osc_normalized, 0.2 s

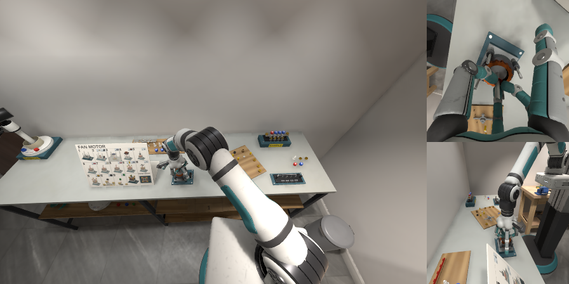R 481 476 951, 0 0 -100, 95 -31 0, 12, tips 0 -13 132, 95 -31 143, 8 11 132, -9 12 132, -90 -29 145. Base. Camera 19 200 1808, 64 7 -76, 12 -99 0

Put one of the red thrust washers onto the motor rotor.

[0.000, 0.000, -0.079, 0.000, 0.000, 0.000, 1.00, 0.000, 0.000, 0.000, 0.000, 0.000, 0.000, 0.000, 0.000, 0.000, 0.000, 0.000, 0.000, 0.000, 0.000, 0.000, 0.000, 0.000, 0.000]
